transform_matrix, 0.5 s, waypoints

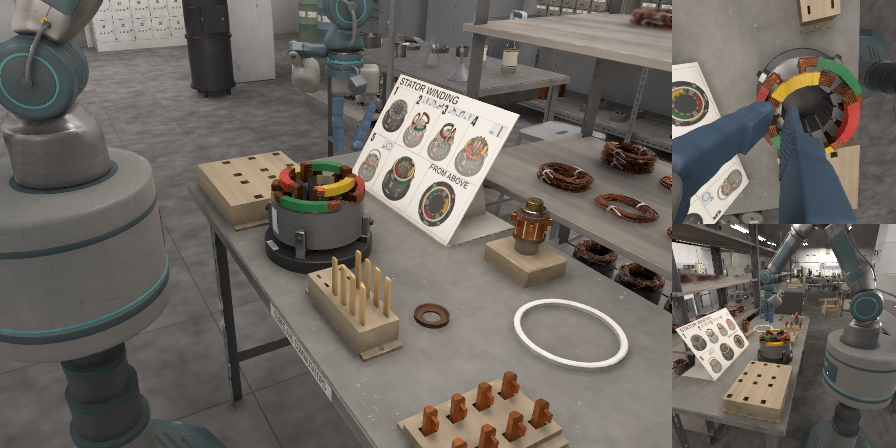R 431 -296 228, 0 1 -100, -67 74 1, 13. Base. Camera -292 -941 567, 65 60 -46, 68 -74 0
matrix: -0.740 -0.673 -0.005 0.431 -0.673 0.740 0.010 -0.296 -0.003 0.010 -1.000 0.228; gripper: 0.013
base: 0.000 0.000 0.000

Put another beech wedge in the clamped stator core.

matrix: -0.460 -0.888 -0.006 0.333 -0.888 0.460 0.005 -0.406 -0.002 0.007 -1.000 0.209; gripper: 0.014
